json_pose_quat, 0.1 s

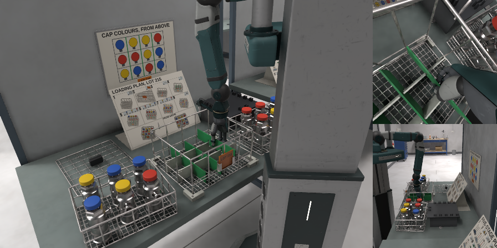R 149 317 818, -47 37 -80, 63 -49 -60, 0, tips 20 60 115, 23 70 97, 5 71 103. Base. Camera -835 268 1443, 87 14 -46, 13 -99 -6
{"arm": {"position": [0.149, 0.317, 0.818], "rotation": [0.287, -0.852, -0.416, 0.137], "gripper": 0.000, "thumb": [0.020, 0.060, 0.115], "index": [0.023, 0.070, 0.097], "middle": [0.005, 0.071, 0.103]}, "base": [0.000, 0.000, 0.000]}

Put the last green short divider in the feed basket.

{"arm": {"position": [0.149, 0.318, 0.813], "thumb": [0.022, 0.071, 0.106], "index": [0.023, 0.068, 0.098], "middle": [0.005, 0.070, 0.104]}}
